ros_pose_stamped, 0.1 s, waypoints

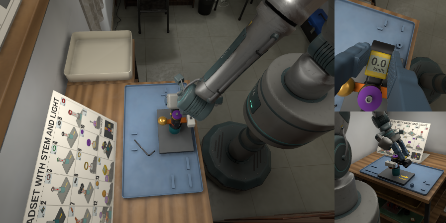R 486 162 161, 20 -53 -83, -95 -31 -3, 33. Camera 464 571 801, 8 -48 -88, -98 -22 3
pose: {position: {x: 0.4857, y: 0.1621, z: 0.1608}, orientation: {x: 0.770, y: -0.566, z: 0.247, w: 0.160}}
gripper: {position: 0.0325}

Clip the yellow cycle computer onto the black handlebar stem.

pose: {position: {x: 0.4860, y: 0.1618, z: 0.1605}, orientation: {x: 0.768, y: -0.571, z: 0.245, w: 0.155}}
gripper: {position: 0.0406}
